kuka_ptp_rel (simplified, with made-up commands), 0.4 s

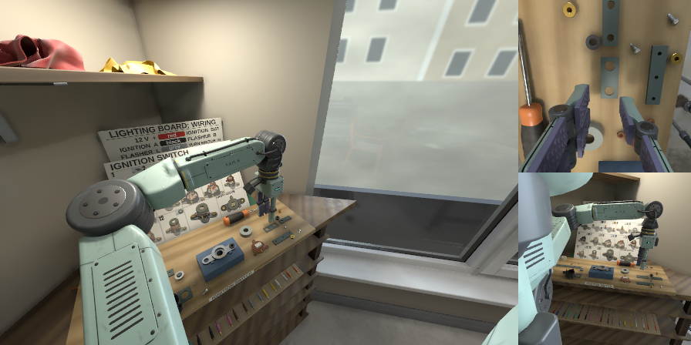R joints -16 112 81 97 -113 -96 0, 621 -291 85, -1 1 -100, -99 -10 1, 30. Torso joints 586. Base. Camera 236 -44 484, 77 -43 -47, -48 -87 0

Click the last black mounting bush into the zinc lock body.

PTP_REL {A1 7.36, A2 -0.87, A3 4.32, A4 -7.06, A5 1.85, A6 1.58, A7 -6.80}
